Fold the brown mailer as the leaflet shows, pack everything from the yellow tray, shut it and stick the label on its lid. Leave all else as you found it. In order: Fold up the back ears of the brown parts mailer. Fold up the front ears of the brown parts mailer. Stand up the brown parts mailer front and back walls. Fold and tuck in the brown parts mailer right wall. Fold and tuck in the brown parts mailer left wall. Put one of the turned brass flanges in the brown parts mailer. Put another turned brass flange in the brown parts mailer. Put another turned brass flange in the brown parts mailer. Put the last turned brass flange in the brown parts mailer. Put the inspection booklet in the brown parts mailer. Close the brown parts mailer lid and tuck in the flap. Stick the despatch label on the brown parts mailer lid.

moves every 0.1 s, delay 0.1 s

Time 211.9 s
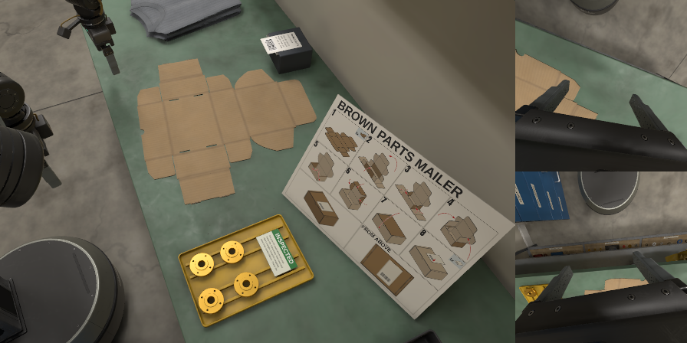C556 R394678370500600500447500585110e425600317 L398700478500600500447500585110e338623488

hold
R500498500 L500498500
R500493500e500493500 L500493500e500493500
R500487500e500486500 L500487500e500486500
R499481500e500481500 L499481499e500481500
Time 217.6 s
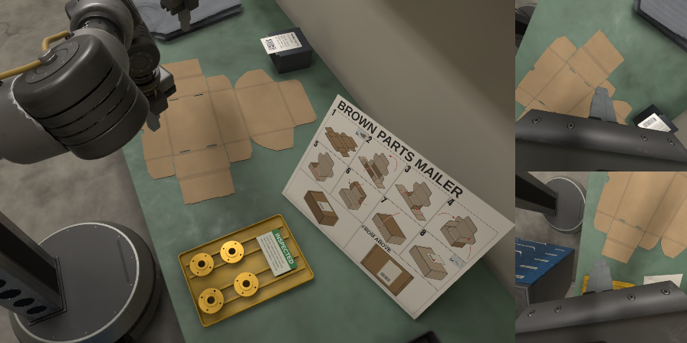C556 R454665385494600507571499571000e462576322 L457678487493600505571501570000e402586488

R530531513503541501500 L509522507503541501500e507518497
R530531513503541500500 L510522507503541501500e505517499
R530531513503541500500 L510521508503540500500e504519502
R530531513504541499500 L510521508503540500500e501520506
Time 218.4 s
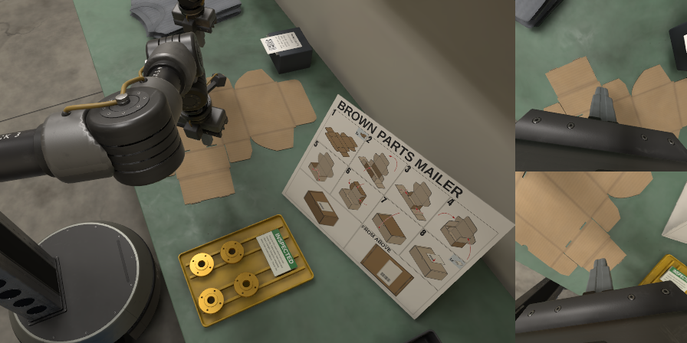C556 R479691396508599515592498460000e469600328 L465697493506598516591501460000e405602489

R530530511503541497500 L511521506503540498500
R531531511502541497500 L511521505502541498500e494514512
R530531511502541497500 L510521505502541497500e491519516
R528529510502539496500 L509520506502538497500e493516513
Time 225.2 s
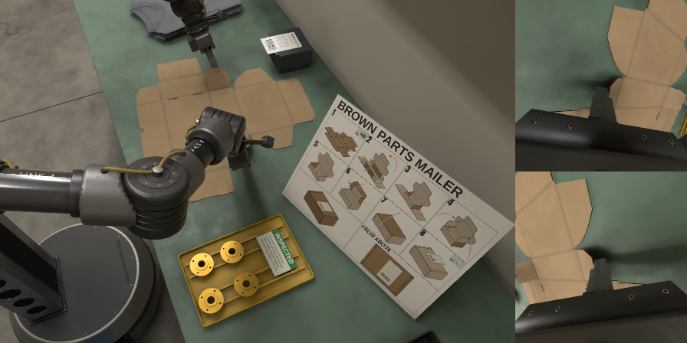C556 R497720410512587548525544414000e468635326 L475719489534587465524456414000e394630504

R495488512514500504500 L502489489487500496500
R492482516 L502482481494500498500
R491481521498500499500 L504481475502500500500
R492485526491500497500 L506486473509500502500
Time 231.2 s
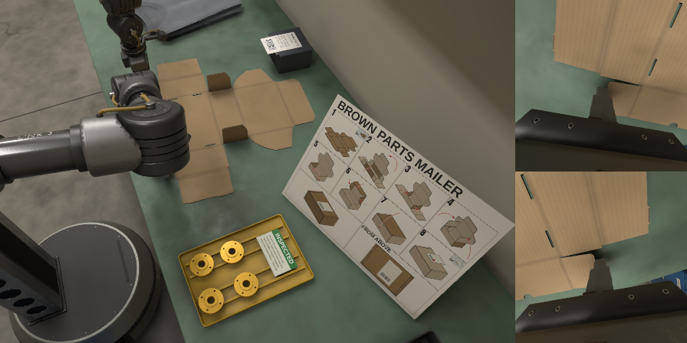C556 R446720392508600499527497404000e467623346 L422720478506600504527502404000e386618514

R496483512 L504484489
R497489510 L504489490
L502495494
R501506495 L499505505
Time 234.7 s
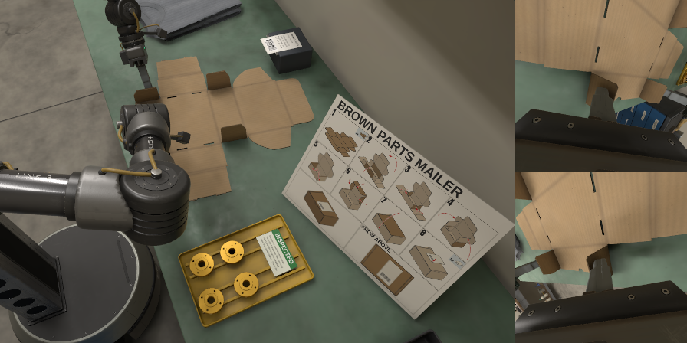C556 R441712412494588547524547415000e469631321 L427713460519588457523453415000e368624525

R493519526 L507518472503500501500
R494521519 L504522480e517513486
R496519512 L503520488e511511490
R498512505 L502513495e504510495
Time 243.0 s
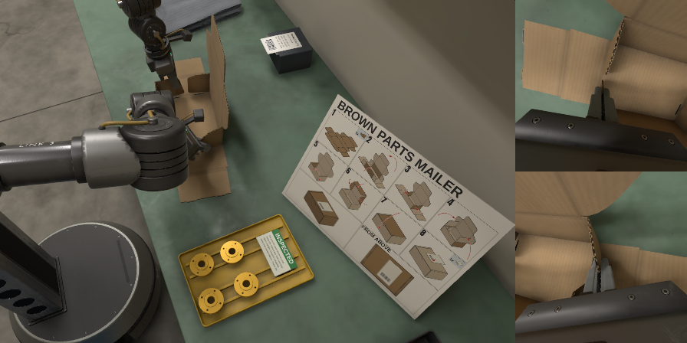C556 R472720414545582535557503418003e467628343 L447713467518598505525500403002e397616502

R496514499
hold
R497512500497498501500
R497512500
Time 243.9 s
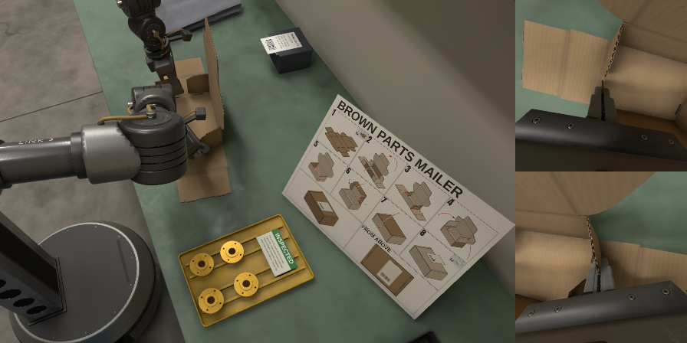C556 R472721414543585531557501418002e467628345 L447714467518598504525500403006e397616502

hold
L501500500500500500500
L504502502501500496500
L512504504503501487500
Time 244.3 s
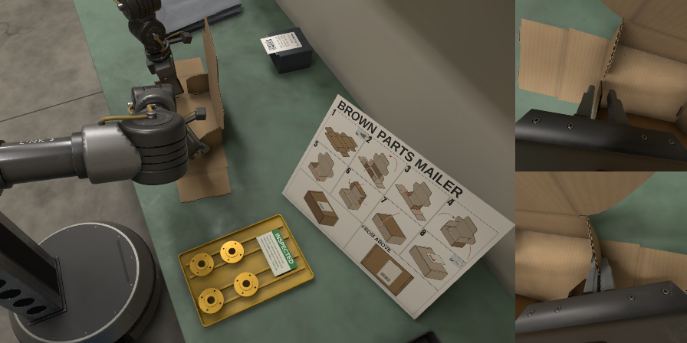C556 R472721414543585531557501418002e467628345 L447715467519598505525500403024e398617502

L517507505505502479500
L519507506506502475500
L516505505505501478476
L509503504503500487500
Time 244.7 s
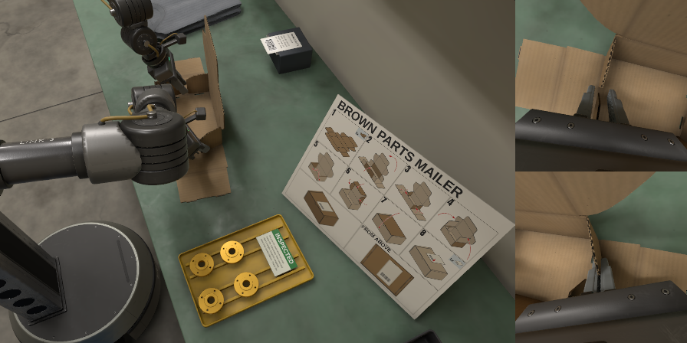C556 R472721414543585531557501418002e467628345 L453717468543590510523500403024e394622505

hold
hold
hold
hold
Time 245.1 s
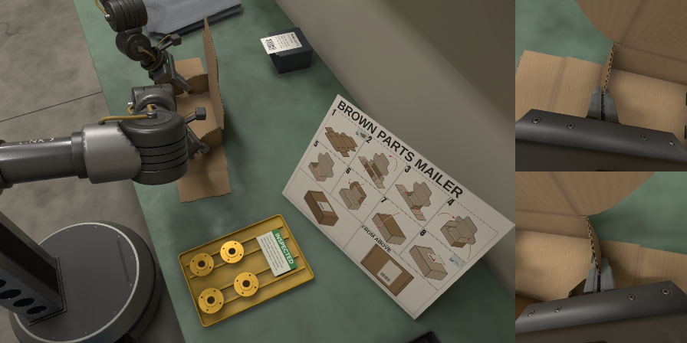C556 R472721414543585531557501418002e467628345 L455717469553584513523500403002e392624507

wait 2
R498509500498499500514
R500503500498500500500
R502495501498501500500 L501501501
R506483502498502500500
R506477504499507500496
R502480507499516500500
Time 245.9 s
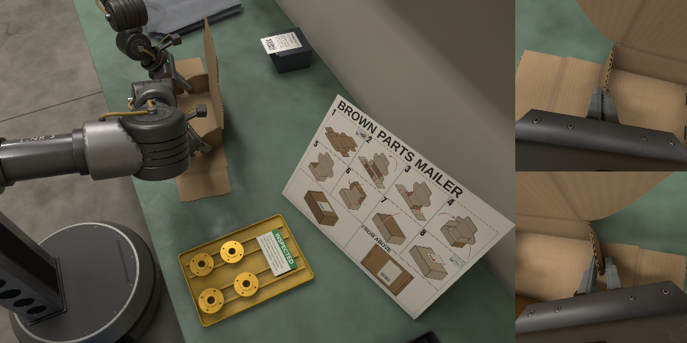C556 R473716415543586529555501417016e467624347 L455717469553584513523500403002e392624507

R498488510499524500500
R497493513500528499500e480493552
R497496511500525499500e480490547
R498497507499515499500e486493530
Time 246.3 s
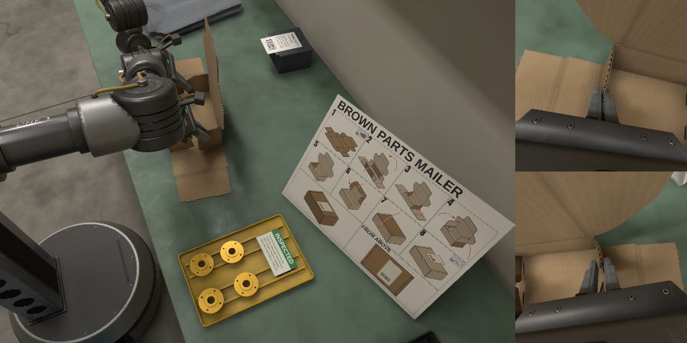C556 R472712418549586515529501404012e462622361 L455717469553584513523500403002e392624507

Re495498511
R500501499500501500500
R501501498
hold
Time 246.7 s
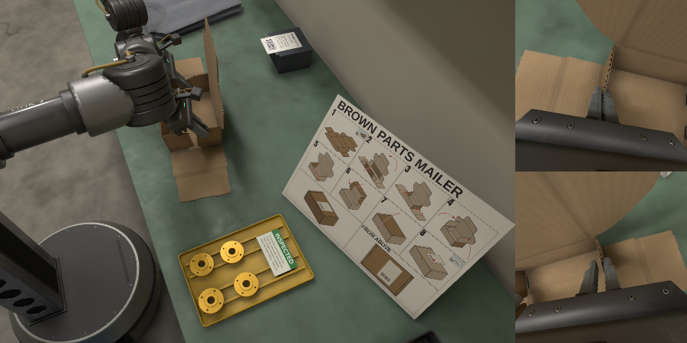C556 R472711420551586508516500401012e459620368 L455717469553584513523500403002e392624507

R498494499501498501500e503490496
R494478494505495505500e510470481 Le501500499
R493470483509494508488e519465456
R497478466513494511500 L500501500499500500500
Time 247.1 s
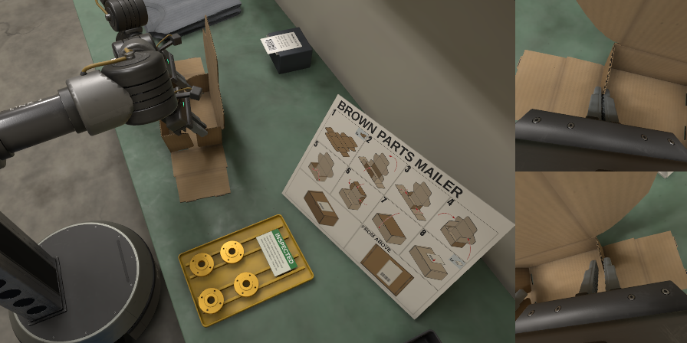C556 R471707419549587512519503402012e460615365 L455717469553584513523500403002e392624507

R502490453516496512500 L500501500498500500500
R505498445519497513500 L501501500497500500500
R507503443520498512500 L500501500496500499500
R508510443519498510500 L500501500495500499500
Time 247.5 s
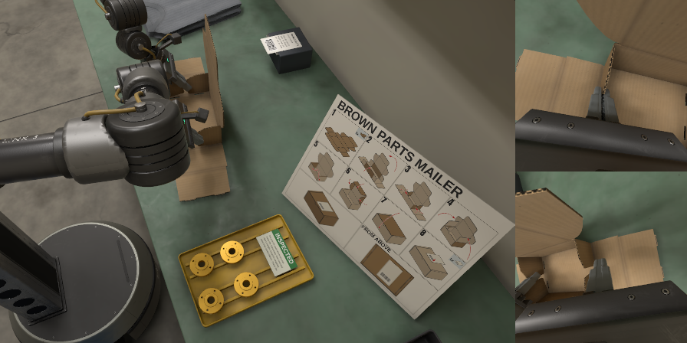C556 R471701402533588534523527407000e470612327 L455717469554584511523498403002e391624508

R509516447519499508500e472533393 L499501501495500499500
R510523450518499506500e465530411 L499501501495500499500
R510529459515500504500 L499501501495500499500
R506535477510500502500 L500501501
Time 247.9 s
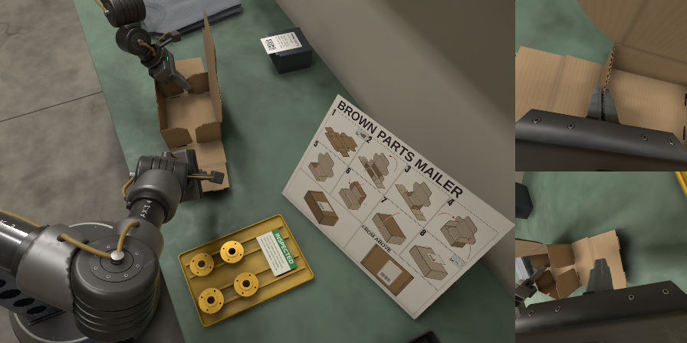C556 R474707380522580557519553418000e461625283 L455717470555583506523492403002e387625512

R501534498506500500500 L500501501498500500500
R496525518
R494511529 L501501500500500501500
R493494532 L501501499504500501500
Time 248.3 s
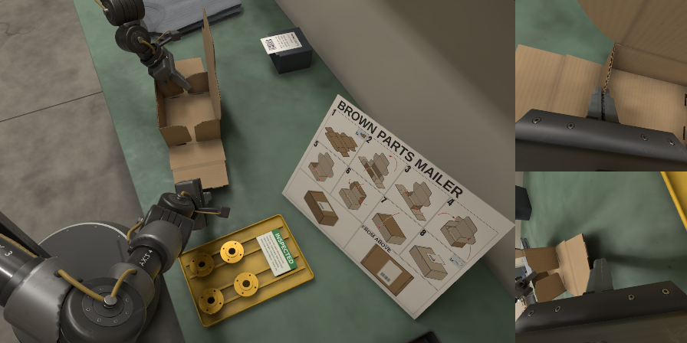C556 R475720377520574564519562423000e457636278 L455717470555583504523489403002e386626513

R492481531 L501501497507500502500
R493474529 L501501494506501502500
R494471527500500501524e513482524 L501501495504501501500
R494470526499500500500e513479524
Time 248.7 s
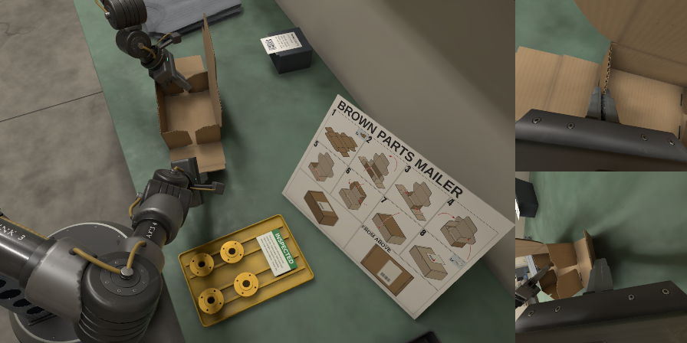C556 R472714389521574564518562423000e461635287 L455717470554584511523498403004e391625509

R494470528498499499540
R493474528496499499540
R493479529496500499540
R493485532497500500534
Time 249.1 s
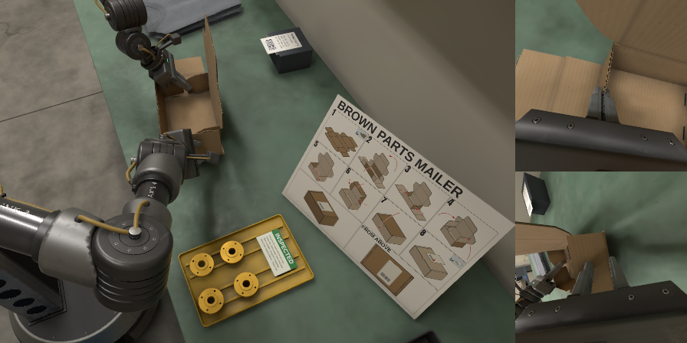C556 R470702400521576562519559422036e467626298 L455717469554583512523499403003e391624508

R493493534496500500500
R492504534494500499500
R493514531491500498500e503497556 L500501499500500501500
R494523526488500497500e500497559
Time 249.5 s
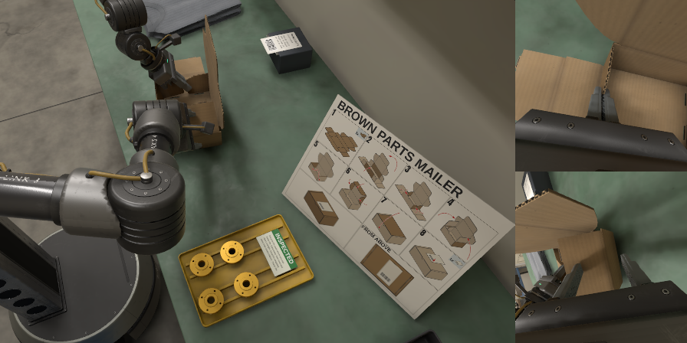C556 R467699413522579557519554418070e470622317 L455717469554583512523500403003e392624508

R496525519484500496476
R499522511478500495500
R501519504474500494466
R502521500474500494500
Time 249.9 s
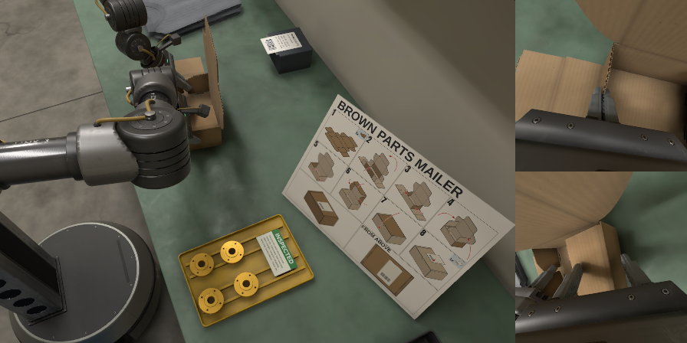C556 R465708422526589538522534408069e468620343 L455717469554583512523500403003e392624508

R502525496478500495500
R501528497486500497491
R501529495492500498486 L502501499
R502523493
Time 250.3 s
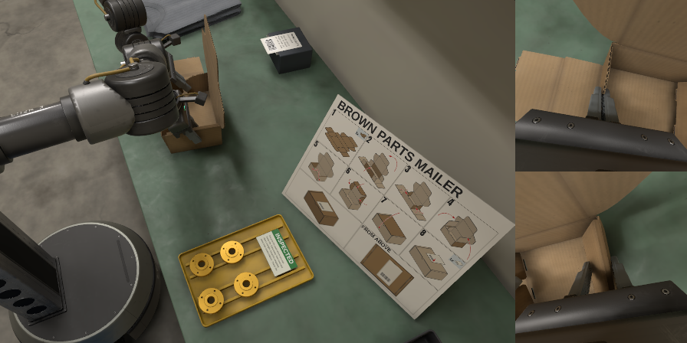C556 R465716421533594510523503403035e460620365 L454717469554584512523500403003e392624507

R502518493499500501490
R502513494499500501490
R502512495499500501490
R502510495499500501490
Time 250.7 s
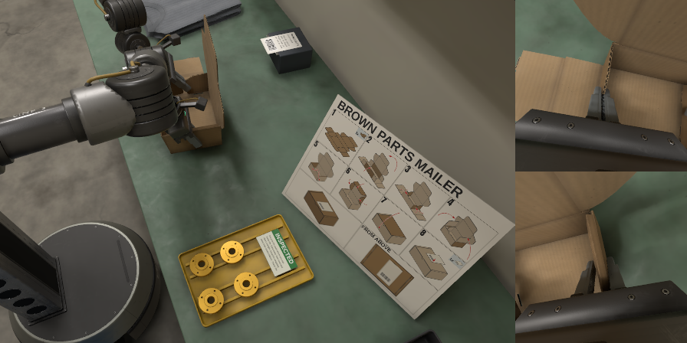C556 R466720419534594508523500403022e460623365 L454717469553584512523500403003e392624507

R502510496499500501491
R502510496497500500492
R502511496496500500493
R502512496495500500494
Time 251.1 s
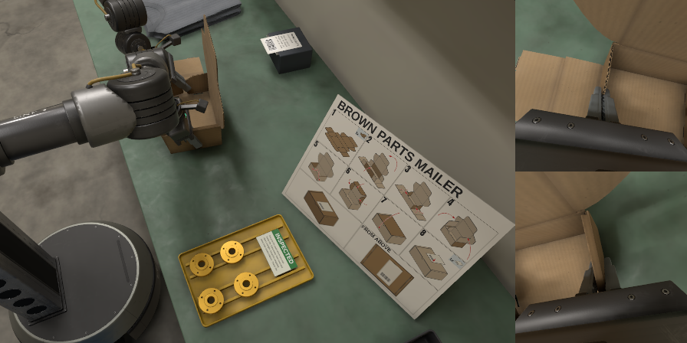C556 R466720418534594508523500403013e460623364 L454717469553584512523500403003e392624507

R502512496494501500503
R502514496494501500500
R502515495494501500500
R503514495
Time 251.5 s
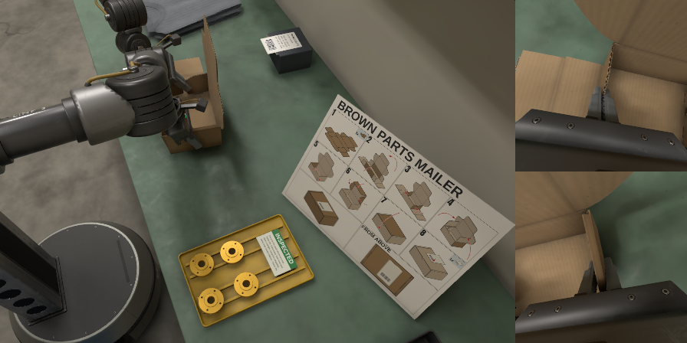C556 R466721418534594506523497403018e459624366 L455717469553584512523500403003e392624507

R503516493495501499500
R503518493
R503520493
R503520494495500499490
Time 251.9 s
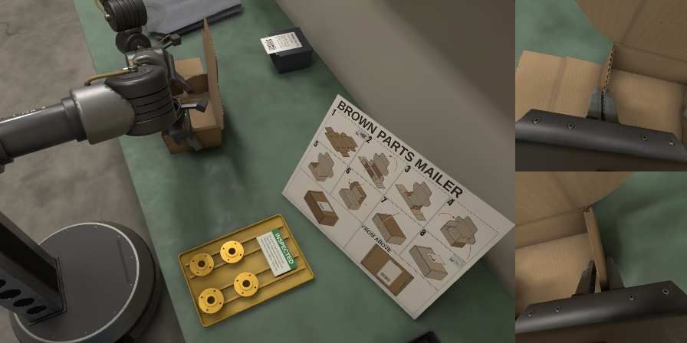C556 R466721418534594505523497403020e459624366 L455717469553584512523500403003e392625507

R503519494
hold
hold
R503518495496499498494
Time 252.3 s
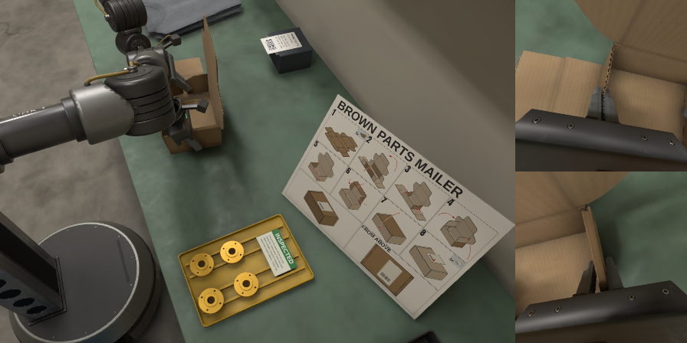C556 R466722418533594504522496403018e459624367 L455717469553584512523500403003e392625507

hold
R503518495497499498500
hold
hold
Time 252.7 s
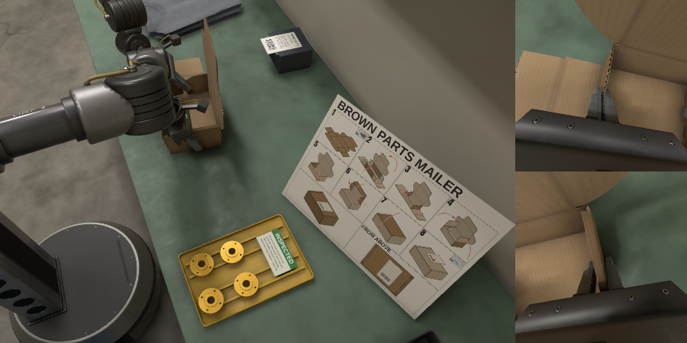C556 R466722418533594503523495403018e459625367 L455717469553584513523500403003e392625507

hold
R503518496497499497500
hold
R504519497
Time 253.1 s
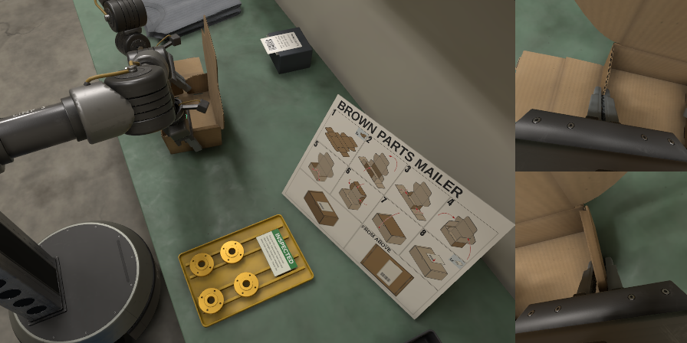C556 R466722417533595501522494403017e458625368 L455717469553584513523500403003e392625507

R504519497497499496500
R504519497
hold
hold
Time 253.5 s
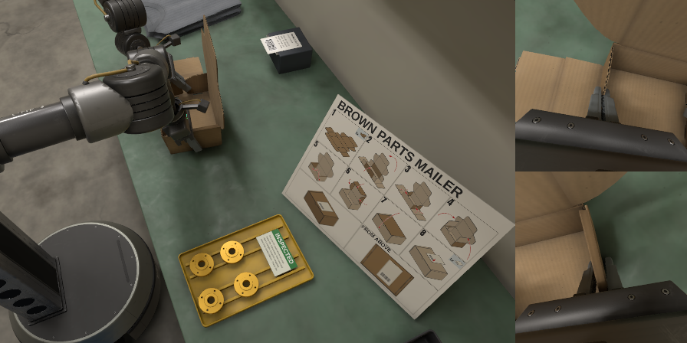C556 R466722417532595500522492403017e458625368 L454717469553584513523500403003e392625507

R504514499500499497500e498506502
R503508500502498497500e501501498
R503503501503498497500e503498495
R503498502504497497490
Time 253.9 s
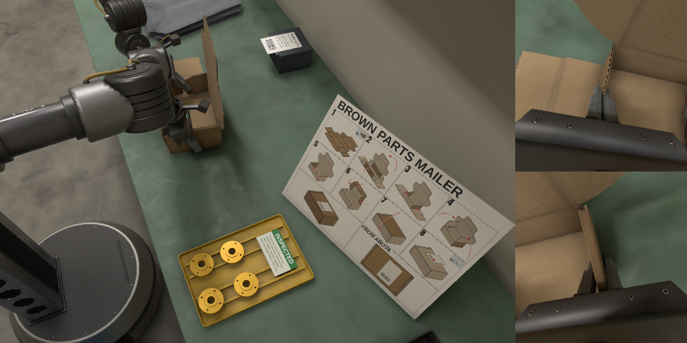C556 R466722417532595501522493403016e458624368 L454717469553584513523500403003e392625507

R502498501505497497500
R500500502505498498494
R500501500502499498495
R500501501
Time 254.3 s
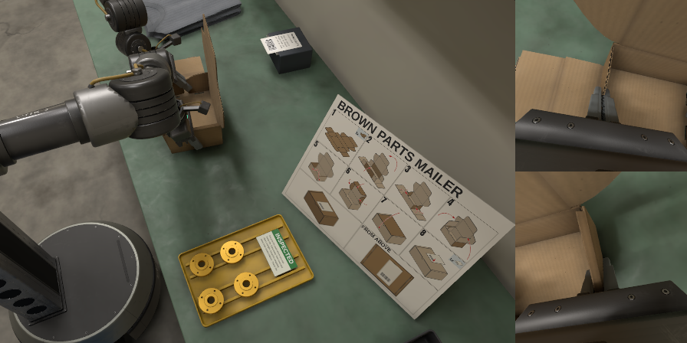C556 R466722418532595507524500403009e460623364 L455717469554583513523500403003e392624507

hold
hold
hold
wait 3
R500502501501499498507
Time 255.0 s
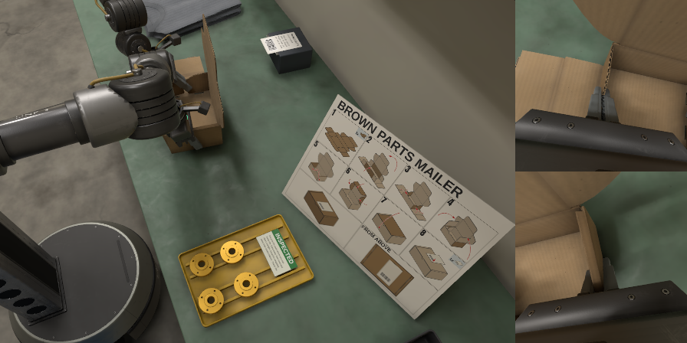C556 R466722418532595507524500403009e460623364 L455717469554583513523500403003e392624507

hold
R500503501
R500504501
R500506500
R500509500
R500511500
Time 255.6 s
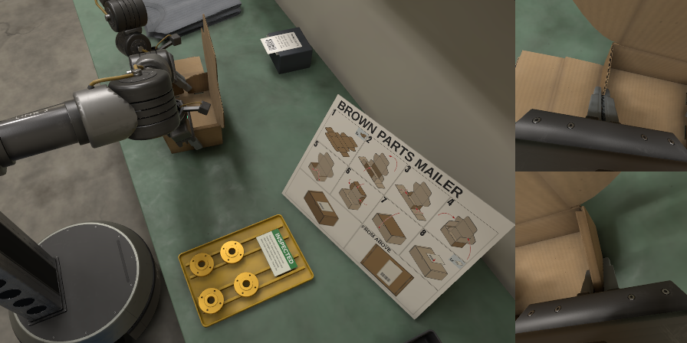C556 R466722418531595508524500403009e460624364 L455717469554583513523500403003e392624507

R500513500
R500515500
R500516500
R500517500
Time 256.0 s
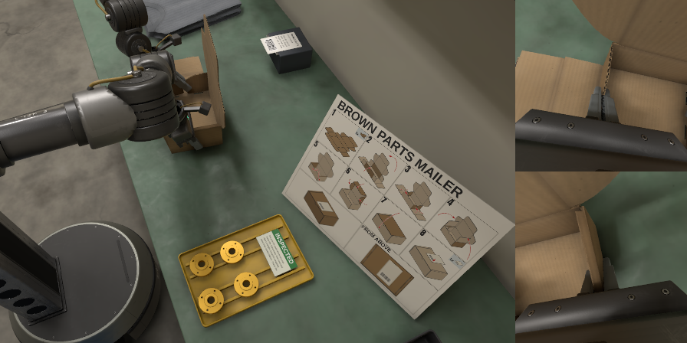C556 R466722418531595508524500403009e460624364 L455717469553584513524500403003e392624507

hold
hold
R500517500500500497509
hold
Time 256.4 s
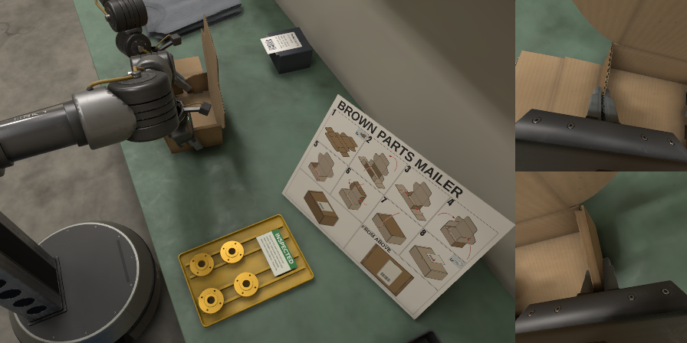C556 R466722418530595508525500403009e460624364 L455717469553584513524500403003e392624507

hold
R501517500
hold
R502517500
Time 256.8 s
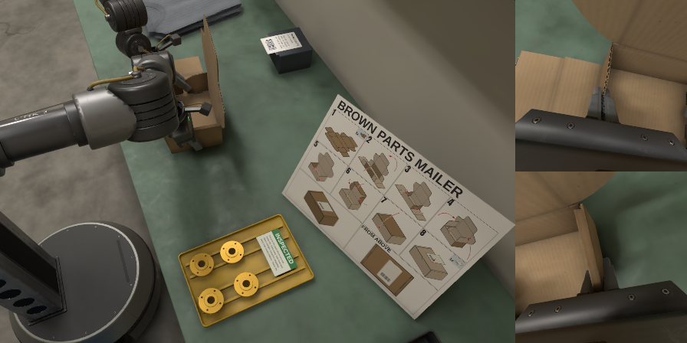C556 R466723418529595507525500403010e460624364 L455717469553584513524500403003e392624507

hold
R502518500
hold
R502519500
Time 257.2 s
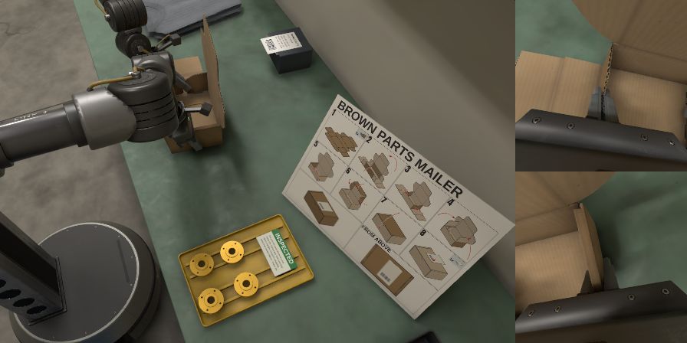C556 R466723418529596508525500403010e460625364 L454717469553584513524500403003e392624507

R502519500501501494500
hold
hold
hold
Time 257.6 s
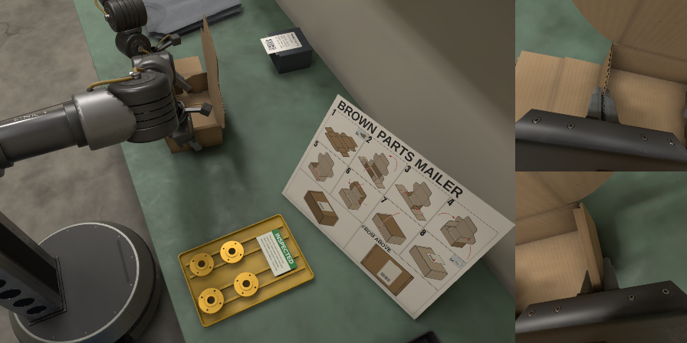C556 R466723418528596508525500403010e460625364 L454717469553584513524501403003e392624507

hold
hold
hold
hold
